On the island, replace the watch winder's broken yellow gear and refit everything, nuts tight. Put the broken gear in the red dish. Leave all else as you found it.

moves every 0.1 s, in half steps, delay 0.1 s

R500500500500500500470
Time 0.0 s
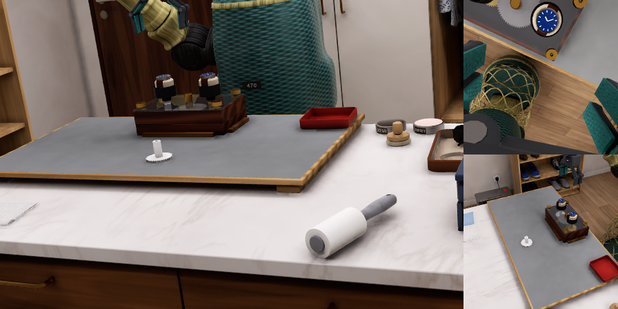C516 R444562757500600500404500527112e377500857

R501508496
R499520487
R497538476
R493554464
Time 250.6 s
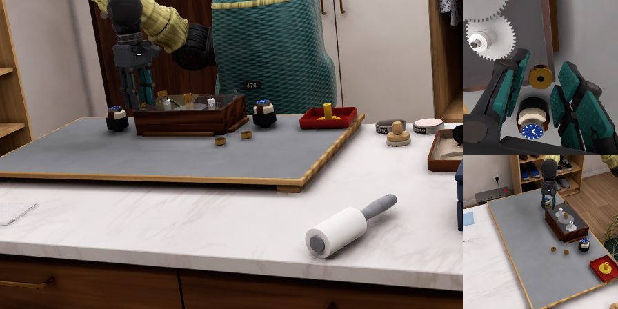C516 R426601735500600500441500419037e373514839

R500500500500390500500e460548492
R502500501500392500500
R502500501500394500500e470544492
R503500499500394500500
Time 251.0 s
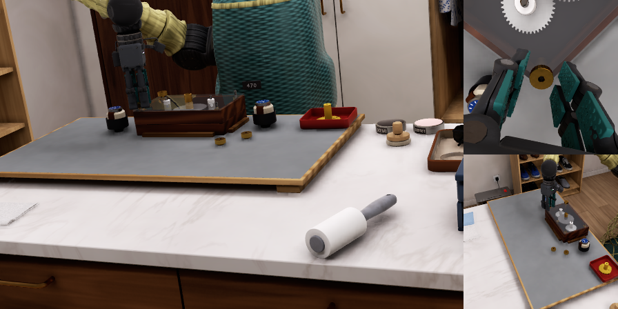C516 R425601735500600500520500402036e365523837

R500502500500394500500e473540489
R500500500502394501500
R500500500502392501500e480538491
R503500499500394500500
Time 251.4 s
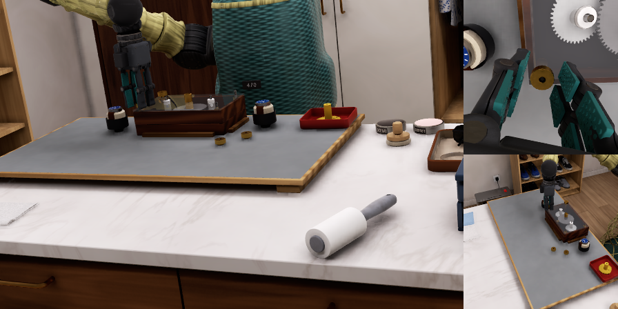C516 R425601735500600500586500448037e360532835

R500500500500394500500e481536492
R502500501500414500476
R502502501500456500500
hold
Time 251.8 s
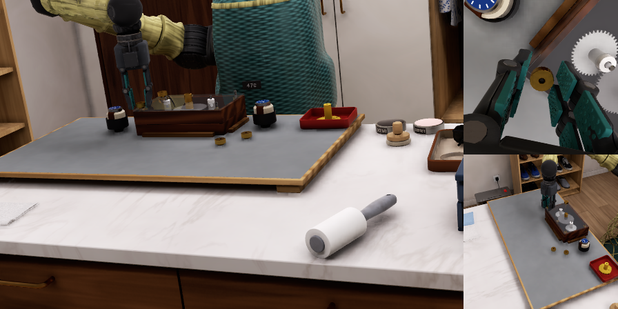C516 R426601735500600499600500505023e357537834

hold
R500500500502522501500
R500500500500564500500e509482504
R500500500500596500500
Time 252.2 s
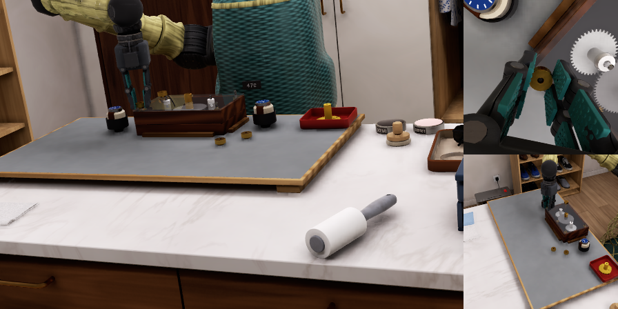C516 R426601735500600500599500484022e358535834

R500500500500606500500e517468507
R500498500500606500500
R500498500500608500500e520464509
R500498500500608500500
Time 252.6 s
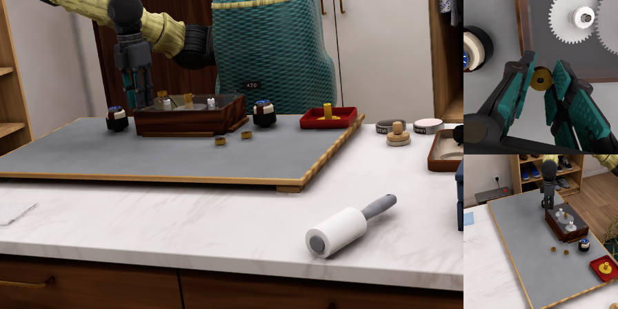C516 R426601735500600500556500417022e363528836

R500498500500606500500
R500498500500606500500e527460511
R499498502500606500500
R499498502499606502500e532458510
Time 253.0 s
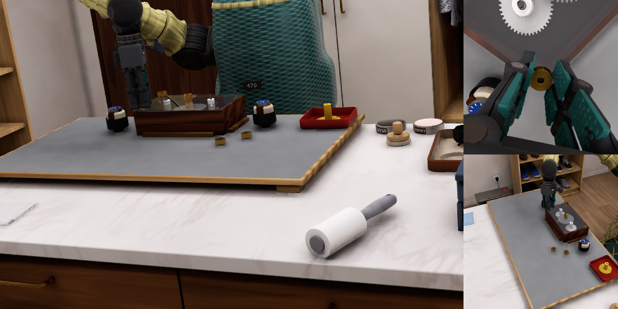C516 R426601735501600500478500402022e369519838

R499498502499608502500
R500498500500610500500
R500498500500612500500e548452508
R500498500499612502500
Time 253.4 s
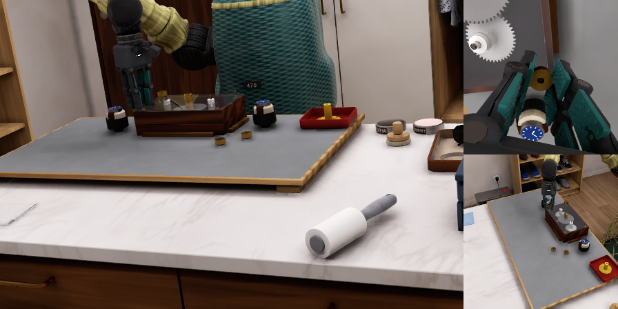C516 R426601735501600500413501451022e378509840

R499498502499612502500e559450506
R499498502500614500500
R499498502500616500500
R500496500500618500500e581450502
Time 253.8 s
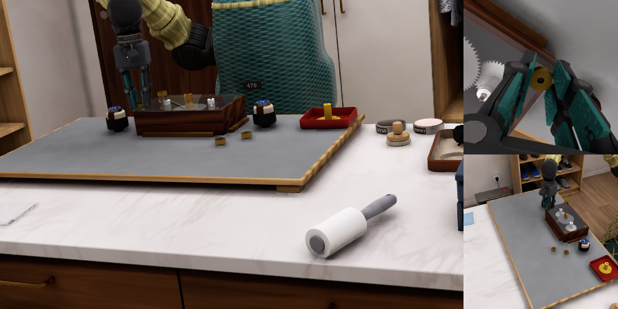C516 R426601735501600500407501536022e392498841

R500496500502616501500
R500496500502616501500e590456498
R500496500501618503500
R500496500501618503500e603462494
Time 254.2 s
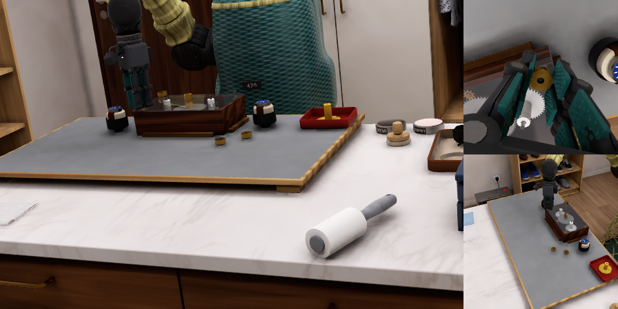C516 R426602735501600500470500595022e411488841

R500496500499616502500
R500494500499616502500
R502494501501618503500e613482487
R502494501501618503500
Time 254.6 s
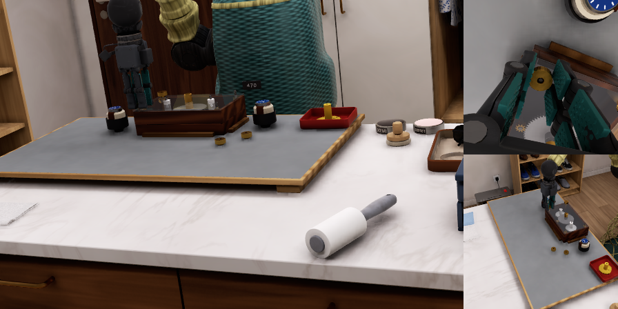C516 R426602735501600500556500583022e434483838

R502494501500612500500
R502494501499596502500e592502485
R502494501499578502500
R500494500499560502500
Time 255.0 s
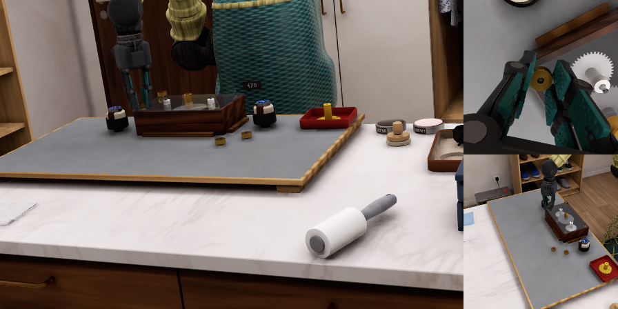C516 R426602735501600500597499524022e453483835

R500494500499542502500
R502494501500522500500
hold
hold
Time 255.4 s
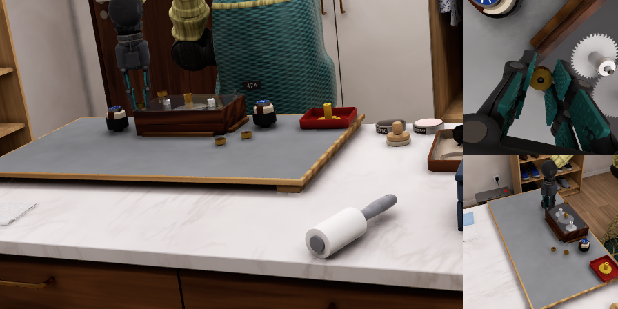C516 R426602735500600500600500506023e458484834

hold
R502494501500530500500
R502494501500554500500
R502494501501540503500e534506492
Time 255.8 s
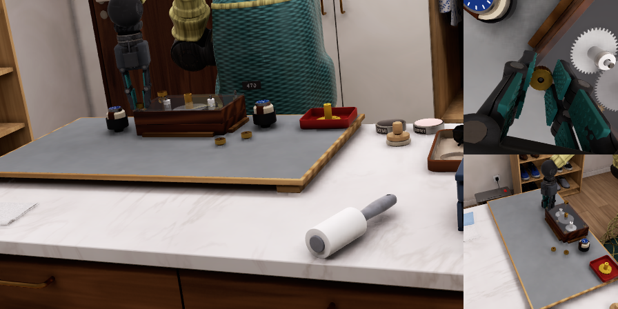C516 R426602735501600500599499486023e464485833

hold
R502496501500504500500
hold
R502496501500502500514
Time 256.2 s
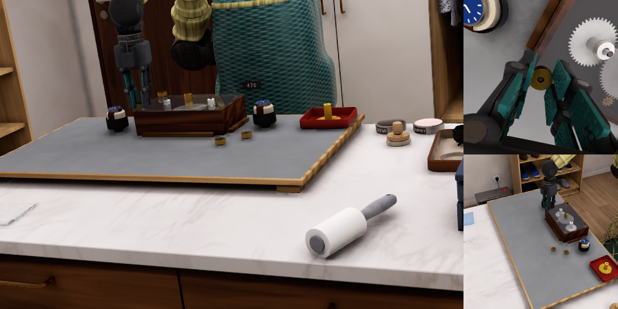C516 R426602735500600500598500480022e465485832

hold
hold
R500500500
hold
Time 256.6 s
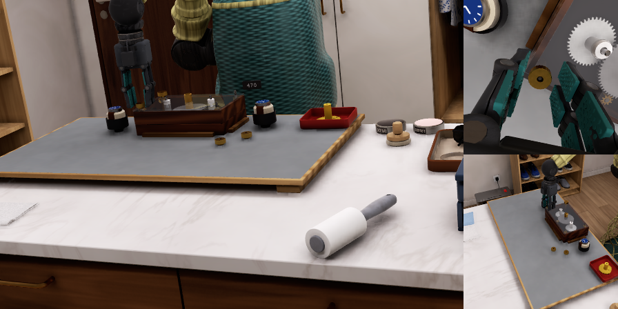C516 R426601735500600500598500479036e465485833

hold
R500486500500474500500
R501472498500446500503
R506466494500422500500
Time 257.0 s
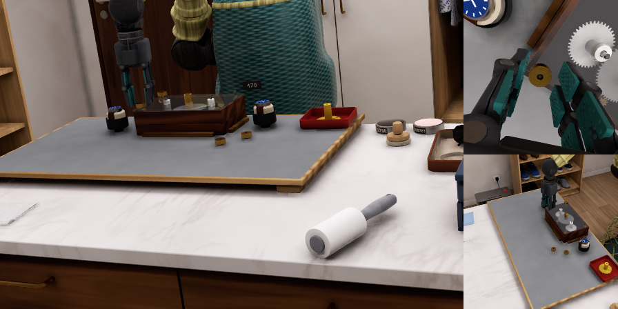C516 R426598735500600500600500499039e461483835

R517472485501406498500e424488519
R535482466503400499500e424500502
R551490450500400500500e435514482
R561498442500400500500e441522470
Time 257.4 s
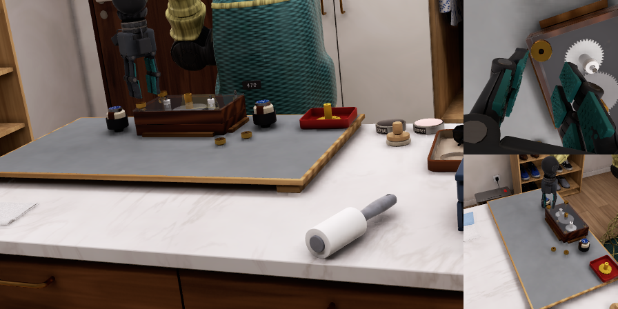C516 R433594728500600500574500567039e446483835

R563502439500400500500e446528459
R563508439500400500500e450536452
R563512439500400500500e454542447
R564512442500400500500e459546443
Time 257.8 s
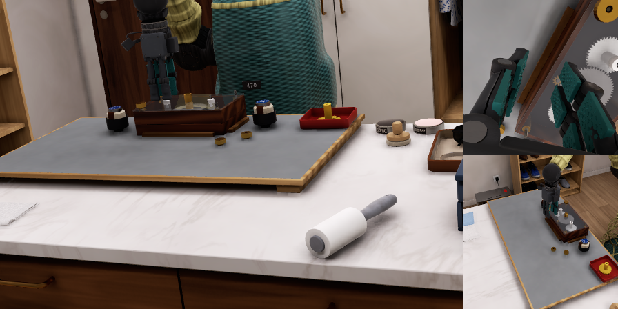C516 R447595715499600500506500600039e435491825

R564514442500400500500e465550440
R562520440500400500500
R562524440501398498500
R561526442501398498500
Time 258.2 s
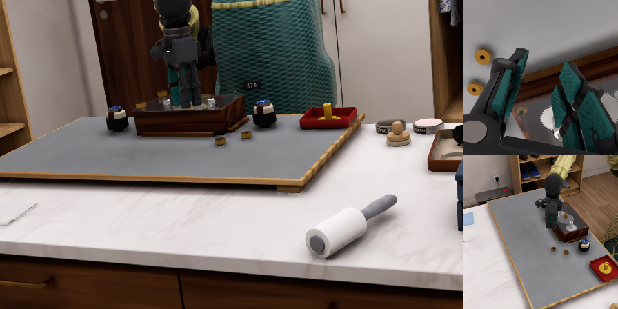C516 R461598702500600501435499576039e430503811

R560530444500400500500e488568436
R555538448498400499500
R547544455498402499500
R532540471500416500500
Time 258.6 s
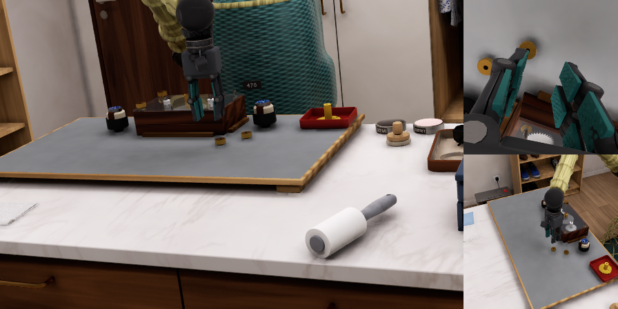C516 R473606690500600501400500509039e428518797

R517532485500436500500e487538477
R508516496498464499500e485520490
hold
hold
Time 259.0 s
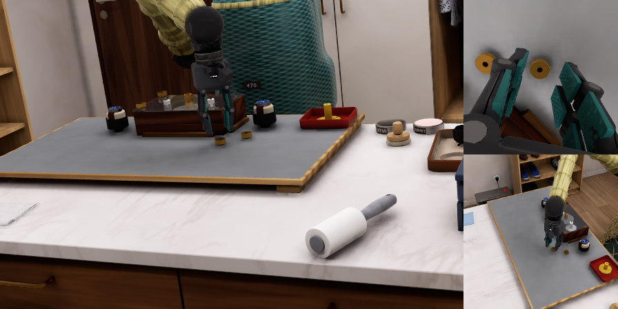C516 R475611688500600500402500478039e426524794

hold
hold
R497502501
R497500501
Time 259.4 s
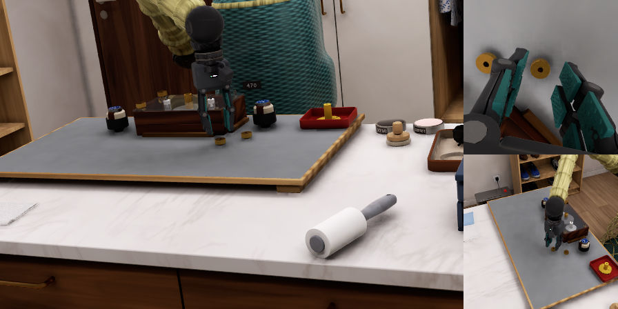C516 R475611688500600500402500479039e426524794

hold
hold
hold
R500512500
R500524500
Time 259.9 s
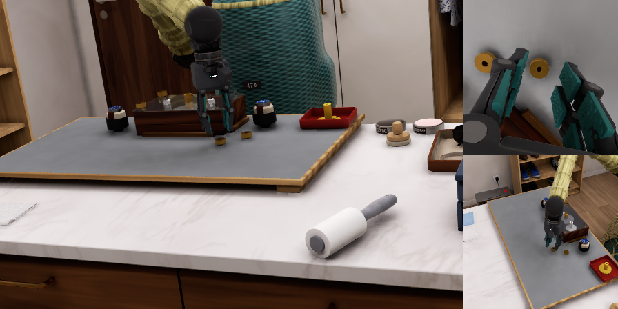C516 R475611688500600500402500479039e426524794

R500532500
R502532501
R502522501
R502510501
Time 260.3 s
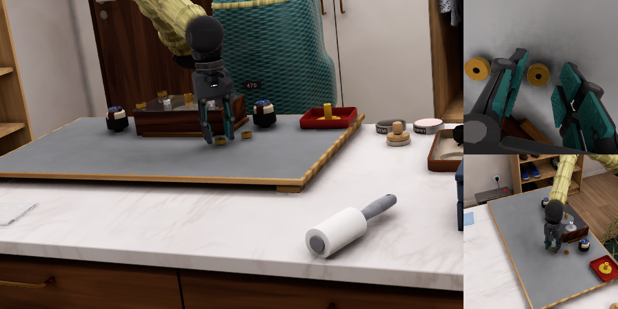C516 R475618688500600500402500479039e426526792

hold
hold
R500500500500500500473
hold
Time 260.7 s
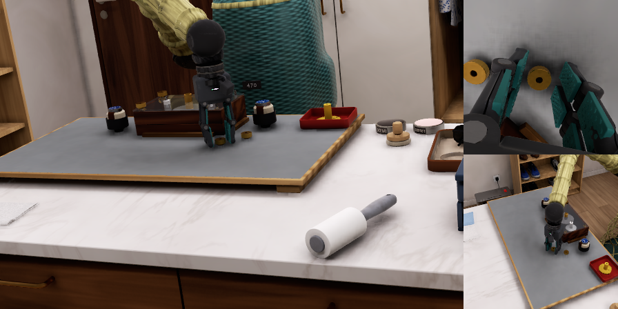C516 R475618688500600500402500479039e426526792

hold
hold
hold
hold
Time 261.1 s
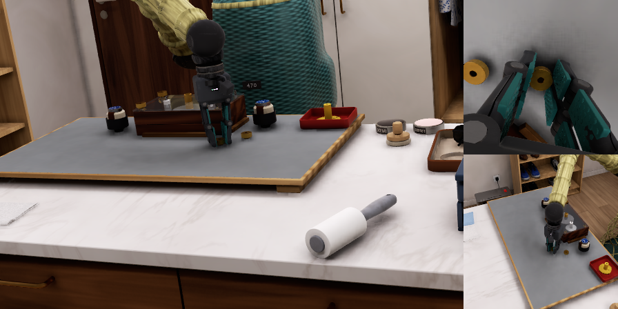C516 R475618688500600500402500479023e426526792

hold
hold
R502498501
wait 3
R500494500500474500500
R500488500500446500500e477516494
R500480500500424500500e469520496
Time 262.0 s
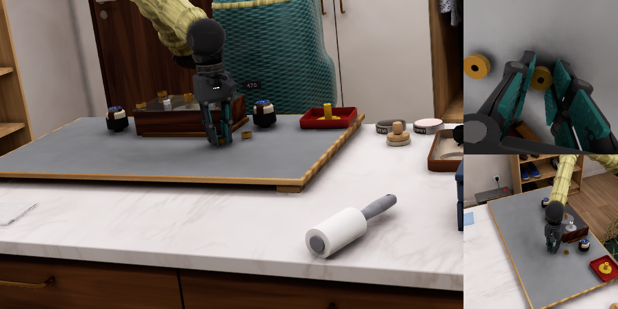C516 R475617688500600500409500460023e424527792

R500474500500406500500e469520496
R502466504502400501500e471516500
R500462507502400501500e470514502
R500458514500400500500e467508506
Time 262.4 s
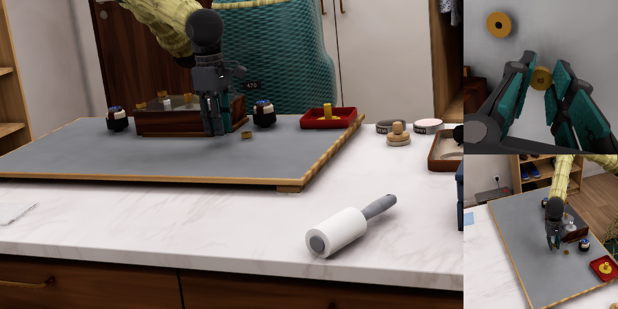C516 R475610689500600500460500408023e417531792

R500458522500398500500e464504510
R501462527500398500500e465502513
R499466531502400501500e463506511
R499468533502400501500e462508513
